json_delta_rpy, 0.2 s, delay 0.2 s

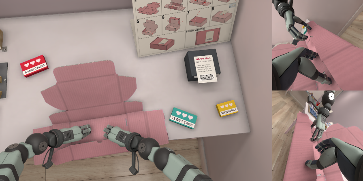R 541 -51 851, 9 17 -98, 49 85 19, 47, tips 17 8 105, 18 68 105, 3 68 105, -10 69 102. L 565 97 812, 20 2 -98, -18 98 -1, 79, tips 11 8 104, 16 -84 106, 2 -84 105, -10 -86 102. Base. Camera 471 -122 1785, 26 -2 -97, -6 -100 1

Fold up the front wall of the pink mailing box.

{"right": {"position": {"x": -10.3, "y": -1.3, "z": 13.5}, "grip": 0.41, "thumb": {"thumb_x": -1.4, "thumb_y": -2.4, "thumb_z": -0.1}, "index": {"index_x": 0.0, "index_y": 2.8, "index_z": 0.0}, "middle": {"middle_x": 0.0, "middle_y": 2.9, "middle_z": 0.0}, "ring": {"ring_x": 0.0, "ring_y": 3.7, "ring_z": 0.0}}, "left": {"position": {"x": 1.7, "y": 0.1, "z": -1.2}, "grip": 0.96, "thumb": {"thumb_x": 0.0, "thumb_y": 1.0, "thumb_z": 0.0}}}
